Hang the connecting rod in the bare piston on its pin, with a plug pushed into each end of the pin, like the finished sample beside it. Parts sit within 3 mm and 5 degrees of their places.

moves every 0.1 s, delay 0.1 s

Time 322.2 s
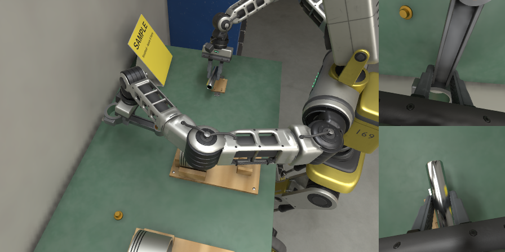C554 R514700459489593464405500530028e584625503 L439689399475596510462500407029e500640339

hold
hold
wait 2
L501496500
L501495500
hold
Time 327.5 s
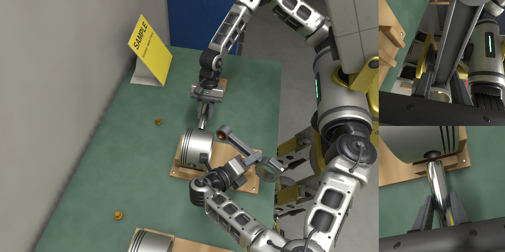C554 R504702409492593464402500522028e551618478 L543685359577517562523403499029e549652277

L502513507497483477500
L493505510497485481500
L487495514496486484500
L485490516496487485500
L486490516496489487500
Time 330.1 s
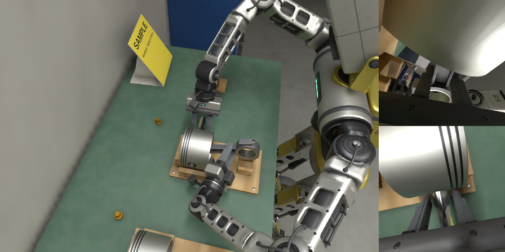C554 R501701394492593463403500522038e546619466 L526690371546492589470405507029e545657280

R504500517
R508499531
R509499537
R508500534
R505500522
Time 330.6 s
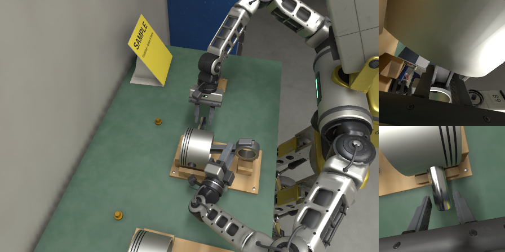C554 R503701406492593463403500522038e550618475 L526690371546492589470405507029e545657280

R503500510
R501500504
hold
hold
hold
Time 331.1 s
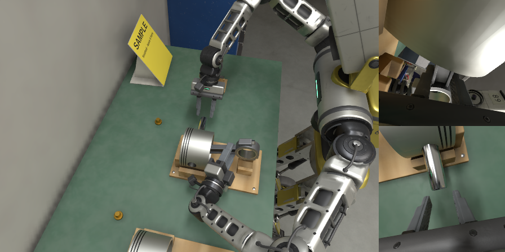C554 R505701412492593463403500522038e552618480 L526691371546492589470405507029e545657280

R501500499500500500474
hold
hold
hold
R499500498
R498500493
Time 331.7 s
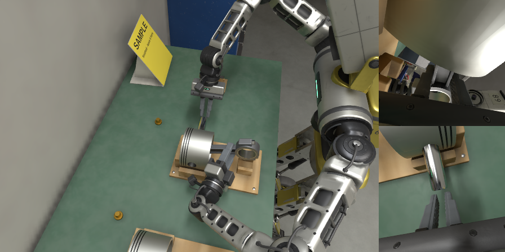C554 R505701412492593463403500522012e552618480 L526690371546492589470405507029e545657280

R498500489
R498499488
R497499486
R497500483
R497500482
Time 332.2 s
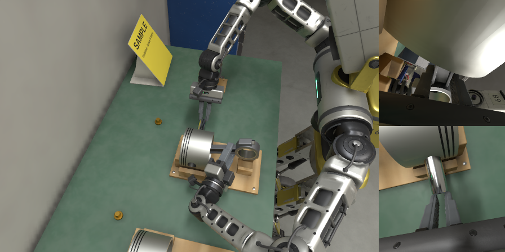C554 R503701407492593463403500522012e550618476 L526690371546492589470405507029e545657280

R496499482
R496500483
R496500483
R497500485
R498500489
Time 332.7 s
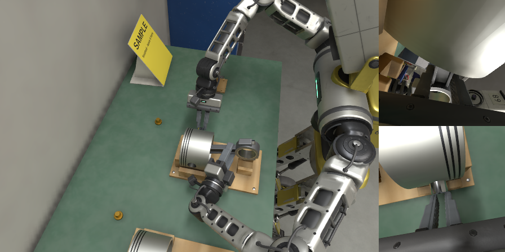C554 R501701397492593463403500522012e547619468 L526690371546492589470405507029e545657280

R499500494
R500499498
hold
hold
hold
L502505500502501506500
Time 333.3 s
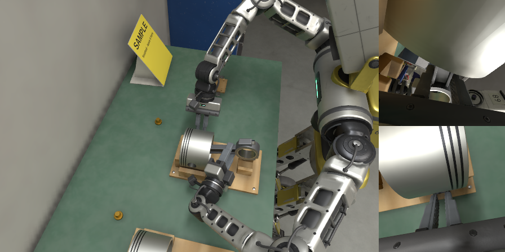C554 R501701394492593463403500522012e546619465 L526690371546492589470405507029e545657280

L504511499503501512500
L503514499504500514500
L502513499504499513500
L502511500503500511500
L502509500502500509519
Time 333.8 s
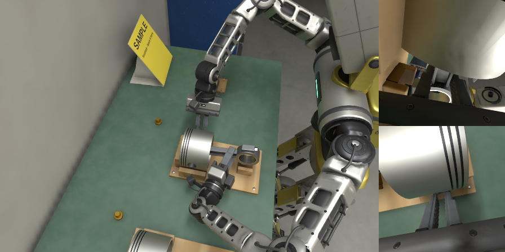C554 R501701394492593463403500522012e546619465 L527697371547497588489401503029e545659281

L501504500
L500501499500500501500
L500502499
R500499501499500500532 L499501498
R501490506496500501500 L497499486
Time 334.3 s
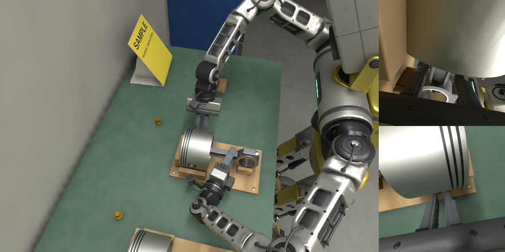C554 R501701394492593463403500522012e546619465 L527699371547500588498400501048e545659281

R501480509490501502500 L493497473499500501500
R498473504483501503500 L487492468494499507500
R495471497477500503500 L480487469489498515500
R493470493474500503500 L472489472485497520500
R492470491474501503500 L465493475482496522500
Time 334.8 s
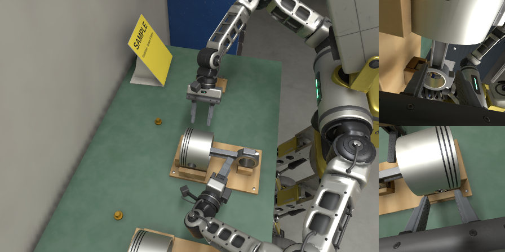C554 R500692396488584446403501523044e550622480 L523696360546509588505400507048e551655276

R491469490474501504500 L459496477480496523500e502485497
R491471491476501504500 L456498478480495523500e499485502
R494482496485501502500 L452500479480495522500
L448501479479495521500
L445502480479495520500
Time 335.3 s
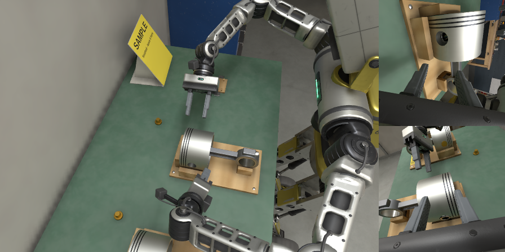C554 R496676391483550415403506523044e552639492 L502694346525555580542420542048e552647275

L444503481480494519500
L444505482481494517500
L443506482481494514500
L443508483482493512500
L444510485483492510500e472491530
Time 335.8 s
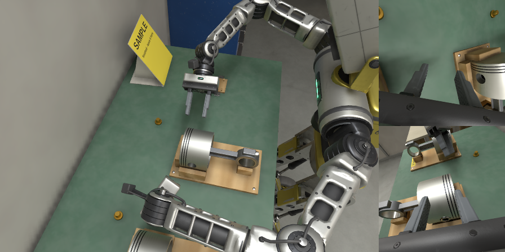C554 R496676391483549414403506523044e552639492 L468695334491586550558463573048e541642284

L446512486484492508500
L447514488485492507500
L454522490486492505500
L464526493488492503500
L481519496
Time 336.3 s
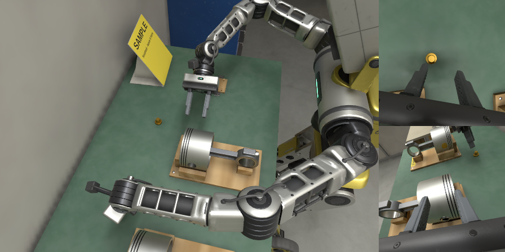C554 R496676391483549414403506523044e552639492 L440702326473594521549494587048e525642304

L494508499498498500500
hold
hold
hold
hold
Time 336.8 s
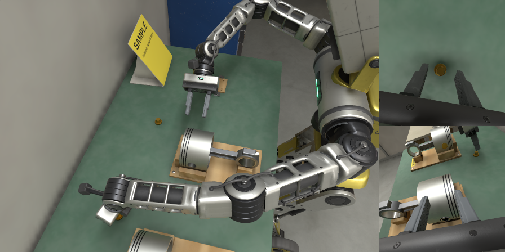C554 R496676391483549414403506523044e552639492 L435706325472595514545500589048e521645311

L500502500
hold
hold
hold
L499507501500501501500
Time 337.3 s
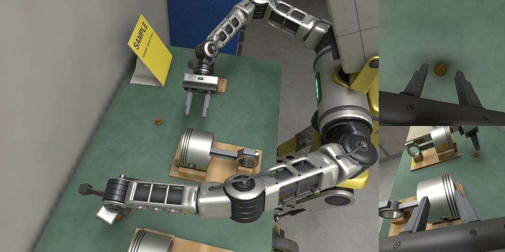C554 R496676391483549414403506523044e552639492 L434707325472595515545500589048e521645311

L499515501
L500519501
L500517500
L500512500
L500506500500500501460
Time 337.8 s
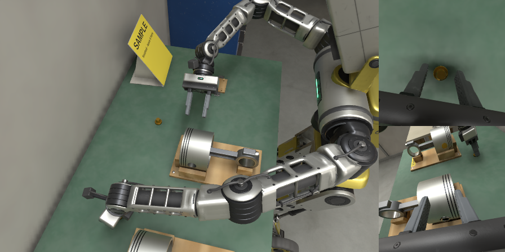C554 R496676391483549414403506523044e552639492 L434715325471595515546500589048e521649311

L500502501500500500460
L500500500500500500460
L500500500500500500484
L501498501501500500500
L506484507504503501500
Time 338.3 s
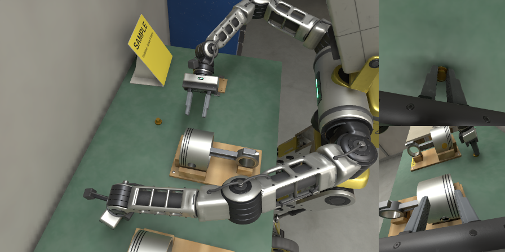C554 R496676391483549414403506523044e552639492 L434716326471594515546500589016e521650311

L512470515507508502500
L521464526512512503500
L529466535516516503500
L533469538517518504500
L535470539518518504500
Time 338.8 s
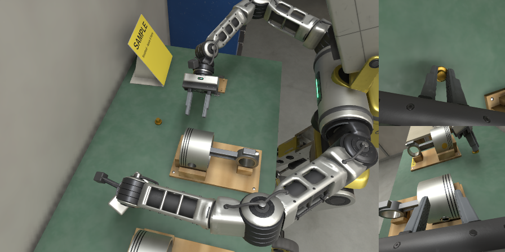C554 R496676391483549414403506523044e552639492 L445700338472588539563487576016e528643299

L537471539518518504500
L538471539518518504500
L538472538518518504500
L539473537518518504500
L540472537518518504500
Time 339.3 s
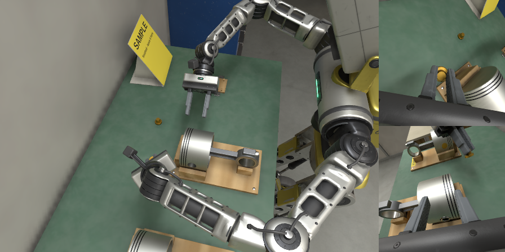C554 R496676391483549414403506523044e552639492 L465684359484567572585473544016e537645287

L540472536517518504500e507503494
L541473536517518505500
L540475535518518505500
L538481534517517504500
L532489532515515503500
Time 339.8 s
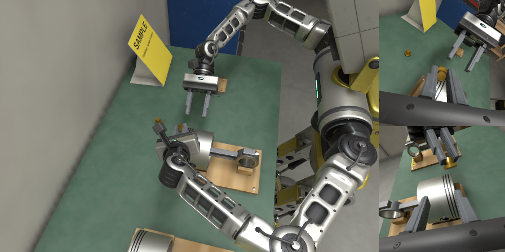C554 R496676391483549414403506523044e552639492 L487670379506540591596474505016e540648284

L519495520509509502500
hold
hold
hold
R498496495499500501500
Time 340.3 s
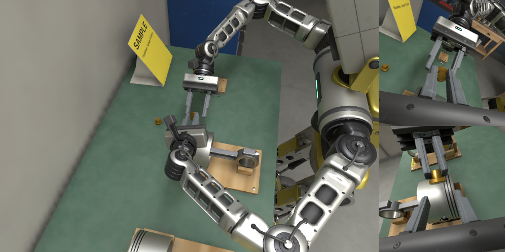C554 R496676391483549414403506523044e552639492 L494667386516530594597476491016e538651285

R497492490 L500500501
R497492489
R498494492 L500500500
R499497496
R499498498500500500460
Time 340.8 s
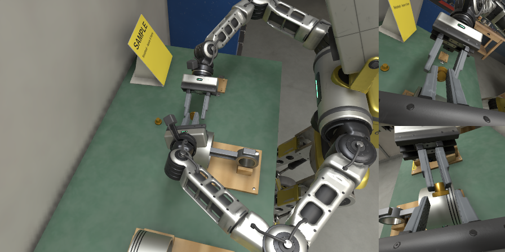C554 R495673387483548414403506523044e551638489 L494668386516530594597476491016e538651285

R499499499500500500460
R500499500500500500463
hold
L500500500500500500528
R500500500
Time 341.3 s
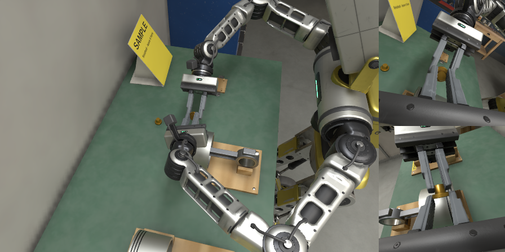C554 R495672387483548414403506523026e550637489 L494667386516530594597476491017e538651285

hold
hold
R501502502501500500500 L499500498
R503511510505499499500 L496497484497501502500
R506521519511499498500 L493495468494501505500
R508530523517499497500 L495503460491502508500
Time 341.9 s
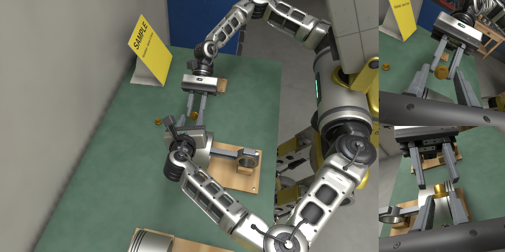C554 R495674389483551416403505522026e551637489 L493667383516532593597477491044e539651285

R510536523522499497500 L499514461490502509500
R511539521524499496500 L500512475493502506500
R511539519525499496500
R508536509524499497500 L499500500
R506530500521499497500
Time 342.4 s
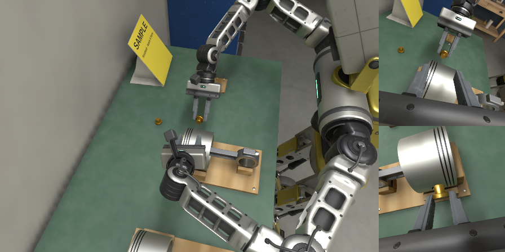C554 R500693400489580441403503522026e551625484 L492670368514545588599487491044e544649280

R503517497512500498500
R501506499504500500500
hold
hold
hold
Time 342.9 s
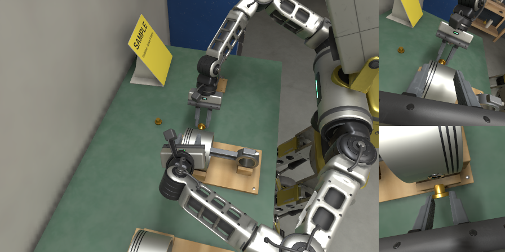C554 R502702400491591459402501522026e548620473 L492670368514545588599487491044e544649280

hold
hold
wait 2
R499500495
R499500491500500499500
R499500490 L500500500
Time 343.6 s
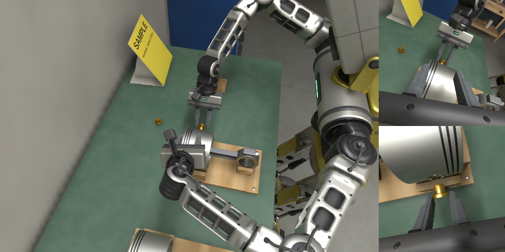C554 R502702399491590458402500522026e548621473 L492670368514545588599487491044e544649280

R498500491
R498500491
R498500491
R499500494
R499500497500500500510
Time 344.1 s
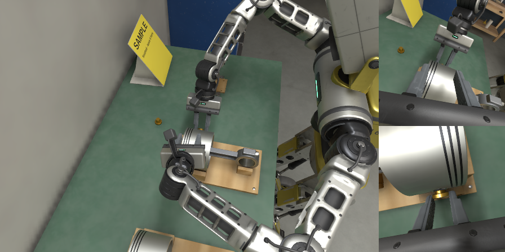C554 R501702394492591458402501522026e546621468 L492670368514545588599487491044e544649280

hold
hold
hold
R500500501499500501500
R500500502493501502500
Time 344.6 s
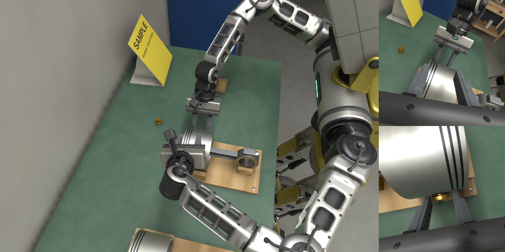C554 R501702393492591458402501522036e546621468 L492670368514545588599487491044e544649280

R501500505486501503500
R502501507483500504500
R502501508485500503500
R501500505491500502500
hold
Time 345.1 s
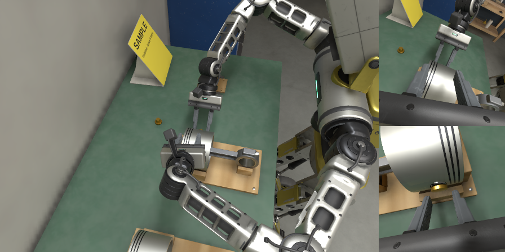C554 R501702397487578438403501522036e548629482 L492670368514545588599487491044e544649280

hold
R500501500500500500464
hold
R500500500
hold
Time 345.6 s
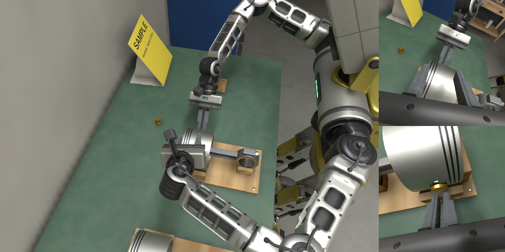C554 R501702397486577437402501522000e549631483 L492670368514545588599487491044e544649280

R500500499
R499500495
R498500491
R498500490
R498500490
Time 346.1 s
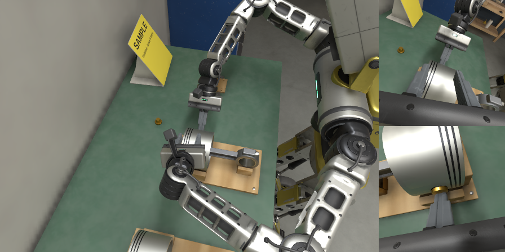C554 R501702394486577437402501522000e548630482 L492670368514545588599487491044e544649280

R498500491
R498500493
R499500496
R500500497
hold
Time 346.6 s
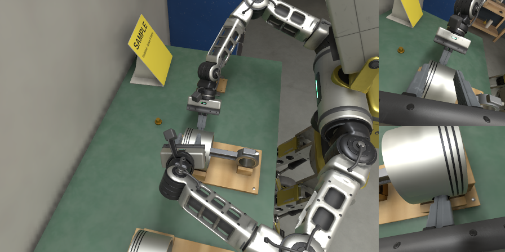C554 R500702391486577437403501522000e546630478 L492670368514545588599487491044e544649280

hold
hold
R501500506
R501499514500500499540
R494497525500502498540
R484495531501505498536
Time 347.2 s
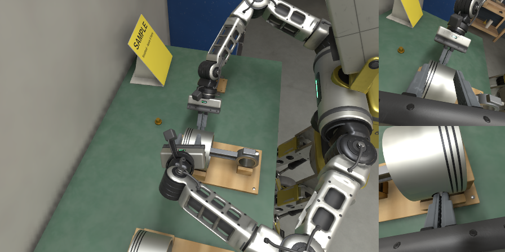C554 R500702393487577437402501522012e547630480 L492670368514545588599487491044e544649280

R470498529504508497500
R459503524506509496500
R454506519507510495500
R452504518508511496500 L500500500
R452502517510512497500
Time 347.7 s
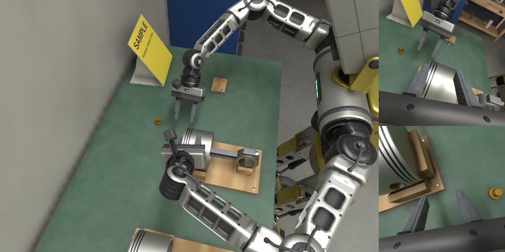C554 R483702407484582445407506536048e546633479 L492670368514545588599487491044e544649280

R453502516512512497500
R460509514513512497500
R469514512512511497500
R483510507508506499500
R494503502503502500500
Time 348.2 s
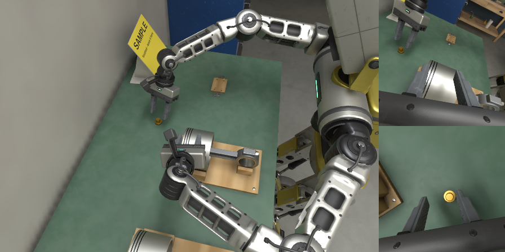C554 R461706416480592467417502556048e538641457 L492670368514545588599487491044e544649280

hold
hold
R500508499500500501500
R500516500
R500520500500501501500
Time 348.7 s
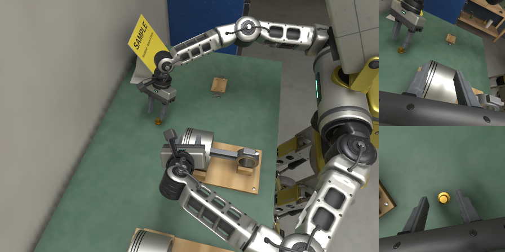C554 R459708416480593470418500557048e538643455 L492670368514545588599487491044e544649280

R500519500
R500513500
R500506500
hold
hold
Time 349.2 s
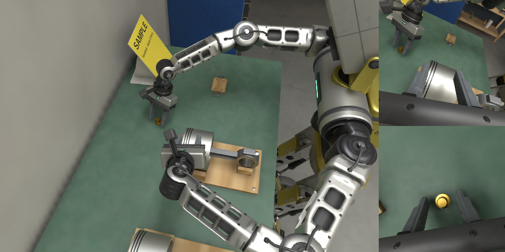C554 R459715416479593470418500558048e537647455 L492670368514545588599487491044e544649280

hold
R500500500500500500460
R500500500500500500460
R500500500500500500466
hold
R501492497498500500500
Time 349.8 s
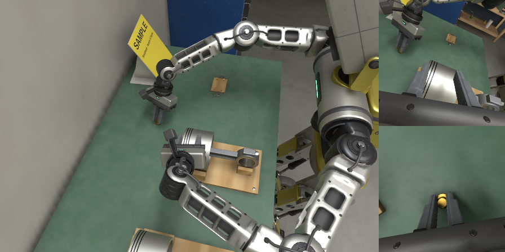C554 R459716416478593470418500558016e537647455 L492670368514545588599487491044e544649280

R504477493495500500500
R508464486490500500500
R514460477485499500500
R519460471482500500500
R521460468481500500500
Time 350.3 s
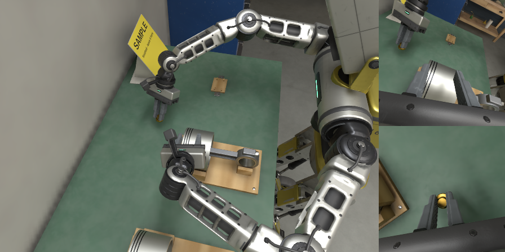C554 R463702410478588457418508557016e539639462 L492670368514545588599487491044e544649280

R523461468481499500500
R524462469481499500500
R524462470480500499500
R525462470480500499500
R526462470481500500500
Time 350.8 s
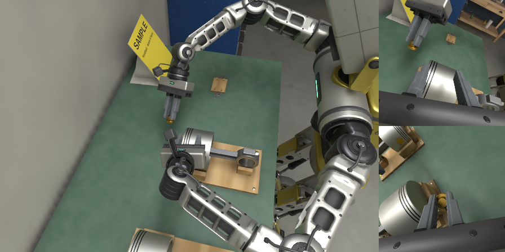C554 R475681393479567429418527551016e544632474 L492670368514545588599487491044e544649280

R527463470481500500500
R525468470481499500500
R521478470482499500500
R515487476487500500500
R507495489493500500500
